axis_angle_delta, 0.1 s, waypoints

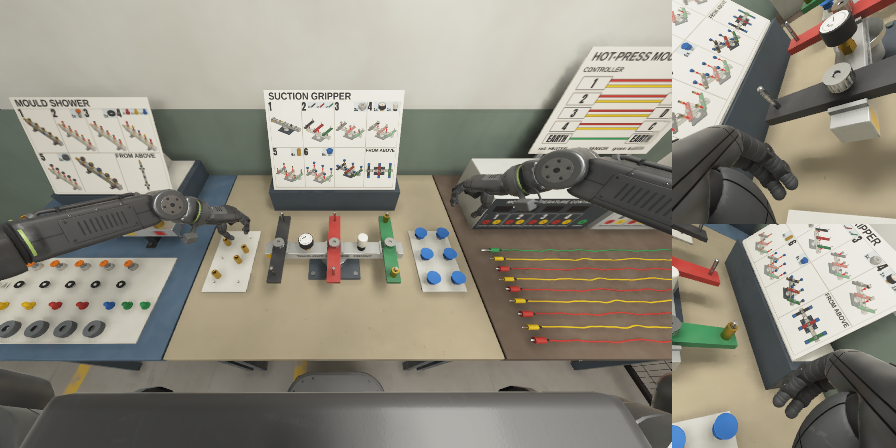R 508 -328 224, 0 0 -100, 77 64 0, 40, tips 13 13 105, 20 65 105, 5 66 105, -8 33 55, -18 32 50. L 507 285 115, 0 -1 -100, -62 78 -1, 27, tips 12 -20 105, 20 -59 105, 6 -60 105, -8 -34 55, -18 -32 50. Base. Head 0 52. Camera 128 0 648, 61 0 -79, 0 -100 0

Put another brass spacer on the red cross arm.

right position: 0.0 -0.1 0.0; rotation: -0.46 0.04 0.89 0.3; gripper: 4.0; thumb: 0.0 0.0 0.0; index: 0.0 0.1 0.1; middle: 0.0 0.0 0.0; ring: 0.0 0.0 -0.1; little: 0.0 0.0 0.0
left position: 0.4 1.2 -5.0; rotation: 0.50 -0.42 -0.76 1.0; gripper: 2.7; thumb: 0.0 0.0 0.0; index: 0.0 0.0 0.0; middle: 0.0 0.0 0.0; ring: 0.0 0.0 0.0; little: 0.1 0.0 -0.1
base: 0.0 0.0 0.0
head: 0.1 -0.1
